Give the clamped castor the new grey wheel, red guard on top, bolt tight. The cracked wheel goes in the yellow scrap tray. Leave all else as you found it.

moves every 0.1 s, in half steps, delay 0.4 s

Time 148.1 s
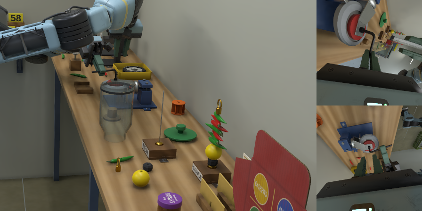C519 R475614693488594532406500465020e447574606 L462630693539551423521414454005e386635779

L499504503500500500500
L502504499500490500500
L503502496501486502500
L504504495501486502500
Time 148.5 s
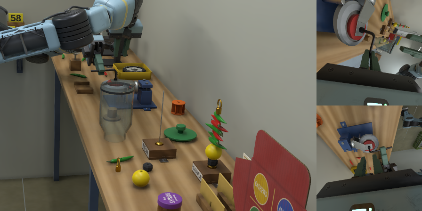C519 R475614693488594532406500465020e447574606 L461630694530551420517414451005e387635779

hold
hold
hold
L502500499499496503500
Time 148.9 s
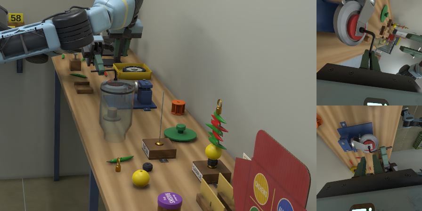C519 R475614693488594532406500465020e447574606 L461630693537551423520414453005e386635780

L504498498497490504500
L506498494497486504500
L506502494498484501500
L506504494498484501500
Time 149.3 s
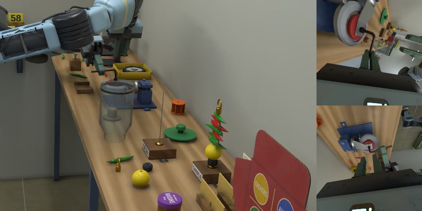C519 R475614693488594532406500465020e447574606 L461630693539551423521414453005e386635780

L504504495498488501500
L504506498498492501500
L502504499
L501504502499502503500
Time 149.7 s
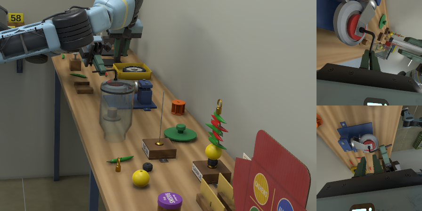C519 R475614693488594532406500465020e447574606 L463629692547550428527414457005e385636779

L497504504499506503500
L496502505499510503500
L496504505499510503500
L496504502501510502500
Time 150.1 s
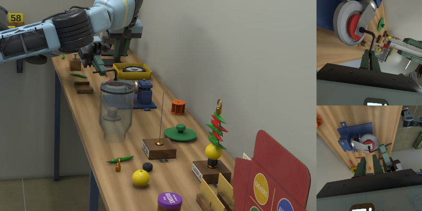C519 R475614693488594532406500465020e447574606 L463629692549550428528413459005e385636779

L496502502501510502500
L498502505499512503500
L497502506499512503500
L497502506501510502500
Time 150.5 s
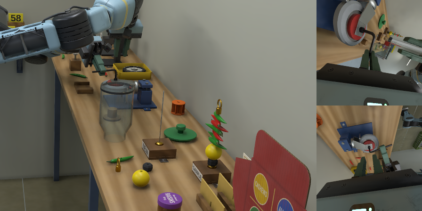C519 R475614693488594532406500465020e447574606 L462629693543550425524413457005e385636780

L496502505501510502500
L496502505501512502500
L496502502501512502500
L498502501501510502500
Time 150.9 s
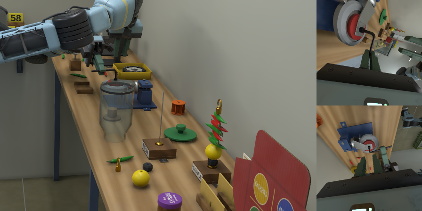C519 R475614692488594532406500465020e447574606 L461629694537550421521413455005e385636780

L500502504498510501500
R500500500 L499502507498512501500
L497502506501512502500
L497502506501510502500
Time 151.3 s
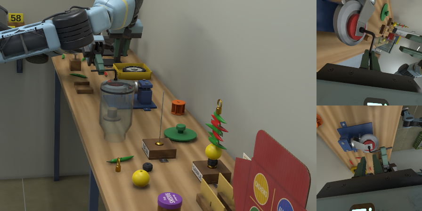C519 R475614693488594532406500465020e447574606 L461629694531550419518414453005e386635779

L496504505500510500500
L497504504500510500500
L498502505501512502500
L500498504501512502500
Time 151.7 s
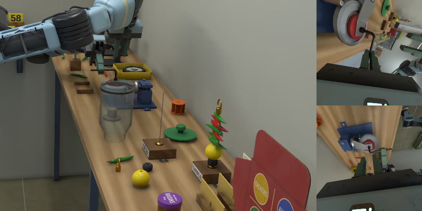C519 R475614692488594532406500465020e447574606 L460629695523550416514413452005e387635778

L498498505500510500500
L499500507499510498500
L498502505499510498500
L498502505500508500500
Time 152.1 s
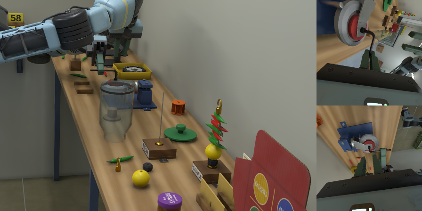C519 R475614693488594532406500465020e447574606 L460630696515551415510414450005e389634777

L499502503
hold
hold
L499504503501504502500
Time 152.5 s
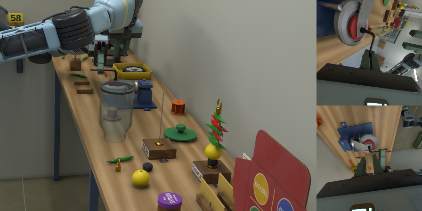C519 R475614693488594532406500465020e447574606 L459630697510550414507413451005e390634776

L499506507501512502500
L500508512501518502500
L499508514503520501500
L499508514503520501500
L502508517501520502500
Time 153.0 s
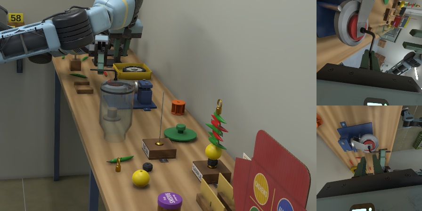C519 R475613692488594532406500465020e447574606 L459630698505550413504413451005e391634775

L503506519501520502500
L503508519503518501500
L505508518503516501500
L506506519503516501500
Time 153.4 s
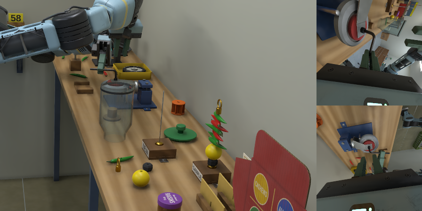C519 R475613692488594532406500465020e447574606 L459630700493549413497413451005e394631772

L507508521504516498500
L508508523504516498500
L508508523502514499500
L511508524502514499500
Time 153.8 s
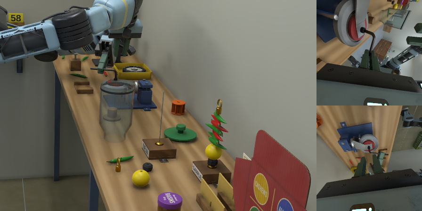C519 R474613692488594532406500465020e447574606 L458631702480549415490413452005e398629769

L511508524504512498500
L513508525504512498500
L513508523504508498500
hold
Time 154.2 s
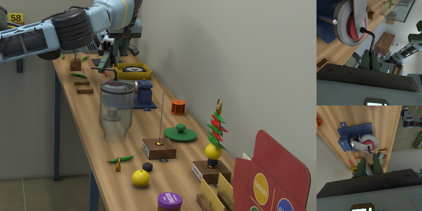C519 R474613692488594532406500465020e447574606 L458631703471549417485413454005e402626765

hold
L508504511503486501500
L504504503503472501500
L502502499502470499500
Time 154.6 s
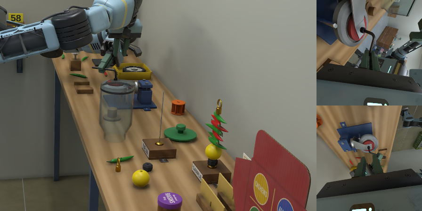C519 R474613692488594532406500465020e447574606 L458631704466549420481413455005e404623763

L499500498503476501500
L497498499501484502500
L498498501500494500500
L497498504501498497500
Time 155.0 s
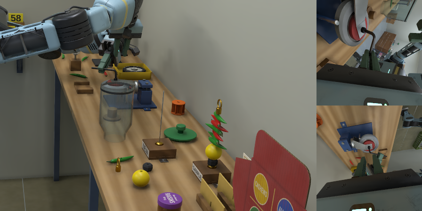C519 R475614693488594532406500465020e447574606 L459631703479550416487413452006e399627768

L496494505500498496500
L496488505
L495482503
L495478503
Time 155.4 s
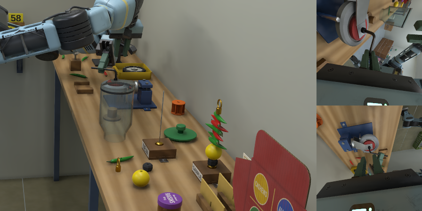C519 R475614693488594532406500465020e447574606 L459631702483551415488414451005e397628770

L496484502
L502490499
hold
hold
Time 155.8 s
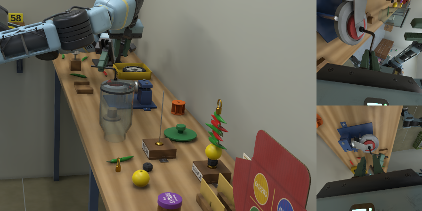C519 R475613693488594532406500465020e447574606 L458628703485550415487414451005e397628771

hold
R495466491501500497504 L486488517514510488500
R488436479503500496522 L472482532528518476500
R470440453504500491500 L467492536536524469500
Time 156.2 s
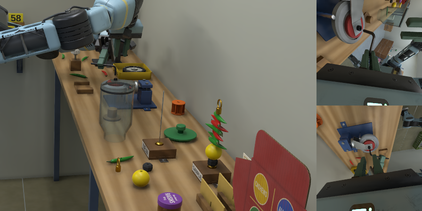C519 R475614693488594532406500465020e447574606 L458627703485550415487414451005e397627771

R454468425506500485524 L471514534539526467500
R451482411509500484500 L475528534542528463500
R449488407509500484525 L475536537544530460500
R447490408506500483500 L476534540546532459500e481474531
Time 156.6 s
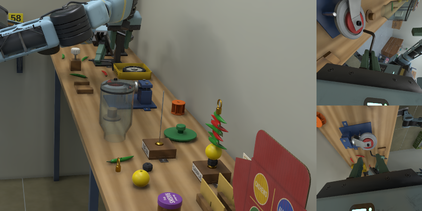C519 R470603685493594534407506465049e445570600 L453625710485569430465430438005e397621775

R446488411506500483523 L478532539545530462500
R446488411508500482500 L478532539545530462500
R451490415507500484515 L477534538545530462500
R459492429505500488500 L478536539546530459500
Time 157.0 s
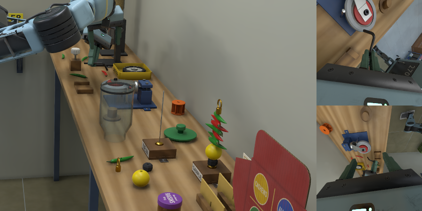C519 R459600665506591540408521466088e439569573 L448632718497591459433468433005e393617781

R469494448504498491500 L478538539544530460500
R486498474 L477544542543530463500
R495500491500500500500 L475548541543528465500
L478550535534522470500
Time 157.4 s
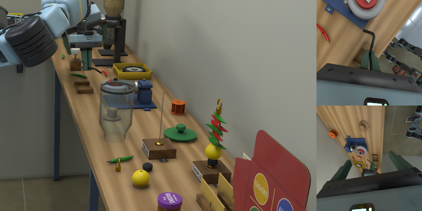C519 R450598650515588545411532468110e427574553 L444639725518597487418508444005e387615787

L482548526524516478500
L492536514514510488500
L498520505
L501508502
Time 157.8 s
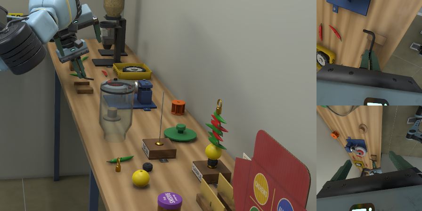C519 R448598646517587546412534468110e425575549 L438650735545588511416546472005e377617794

L500504500
hold
hold
hold
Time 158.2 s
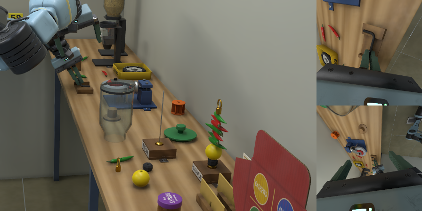C519 R448598646517587546412534468110e425575549 L438654736549586513417551476005e374620796

L500502500
L500506500
L500510500
L500510500
L500500500
hold
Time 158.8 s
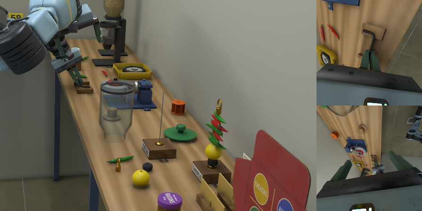C519 R448598646517587546412534468110e425575549 L438655736549586513417550476005e373620796

hold
hold
hold
hold
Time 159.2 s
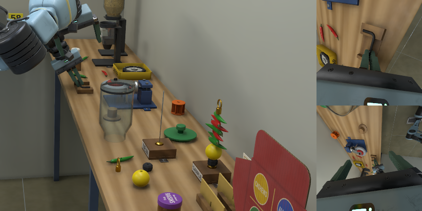C519 R448598646517587546412534468110e425575549 L438655736549586513417550476005e373621796

L500500500500500500510
hold
L500500500500500500503
L492486498
L481466494500500500530
L482444496503500496500
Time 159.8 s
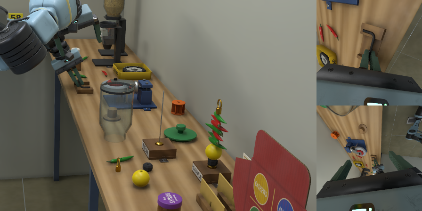C519 R448598646517587546412534468110e425575549 L438655736549586513417550476015e373620796

L486430496504500491540
L494422497506500485540
L497418499506500483540
L500428500506500485536e510456501
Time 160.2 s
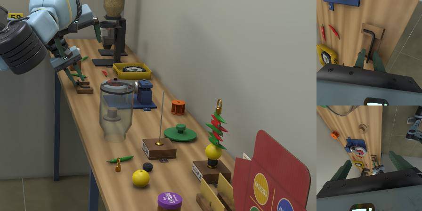C519 R448598646517587546412534468110e425575549 L435650735549586513417551476038e374618796

L500444500505500488500e505450504
L501470502502498492500e500464504
hold
L500498500500500500500
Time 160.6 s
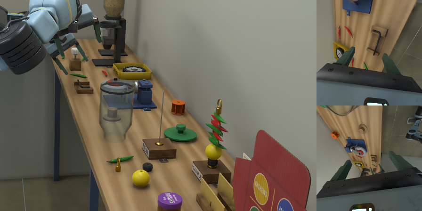C519 R448598646517587546412534468110e425575549 L434631735559579516424562479102e377609796

hold
hold
hold
hold
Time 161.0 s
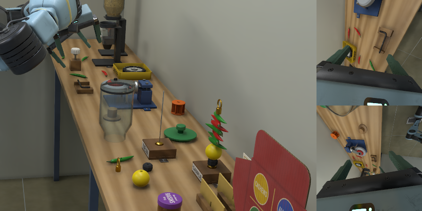C519 R448598646517587546412534468110e425575549 L434627735562576518427564479110e377605797

hold
hold
hold
hold
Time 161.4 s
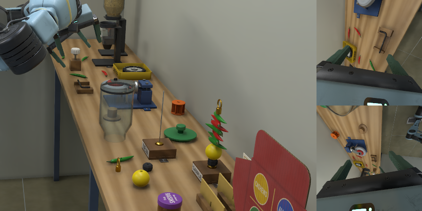C519 R448598646517587546412534468110e425575549 L434627735562577518426564479110e377605797

hold
hold
hold
hold
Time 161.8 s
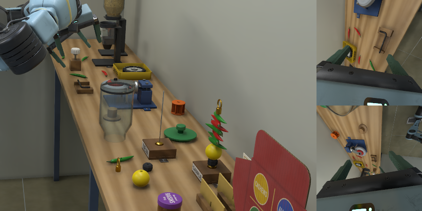C519 R448598646517587546412534468110e425575549 L434627735562577518426564479110e377605797

done
